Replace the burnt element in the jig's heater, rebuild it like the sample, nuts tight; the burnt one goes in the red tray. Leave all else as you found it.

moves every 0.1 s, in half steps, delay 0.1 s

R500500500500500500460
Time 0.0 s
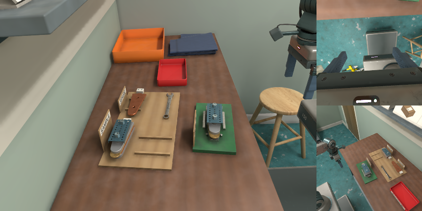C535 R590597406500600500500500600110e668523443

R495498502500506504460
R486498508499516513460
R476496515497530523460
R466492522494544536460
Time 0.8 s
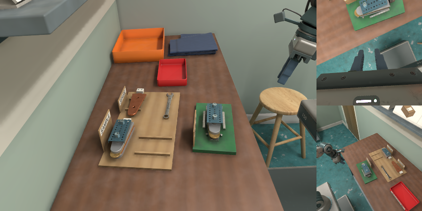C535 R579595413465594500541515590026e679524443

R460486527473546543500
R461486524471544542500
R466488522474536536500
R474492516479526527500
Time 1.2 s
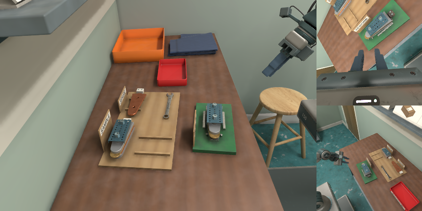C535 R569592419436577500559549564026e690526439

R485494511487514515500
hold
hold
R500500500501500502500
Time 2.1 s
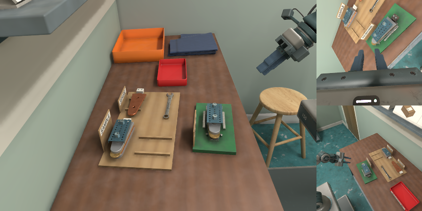C535 R568592420430572500559557558026e691527438

B533500489
B546499484
B554499481
B555499482
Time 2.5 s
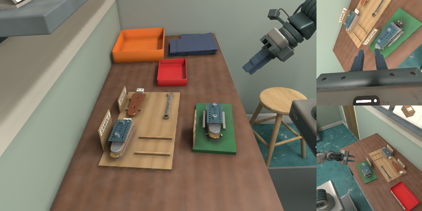C535 R555592423430572502560557556026e679527437

B550499485
B538499487
B523500493
hold
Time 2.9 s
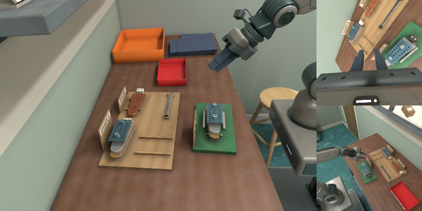C535 R532592430431572505563557553026e658527438

hold
hold
hold
hold
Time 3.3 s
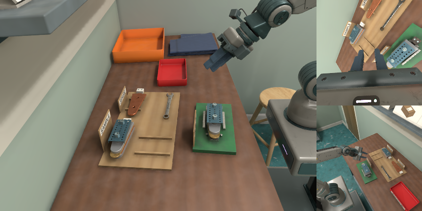C535 R531592430431572506563557553026e656527438

hold
R503510503493506490500
R507522506486514478500
R509536509480524465500
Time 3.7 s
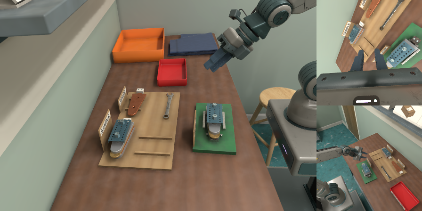C535 R531592431433574505565556551026e655527438

R512544512475532454500
R516548515475538450500
R518548516479542448500
R519548513483542448500
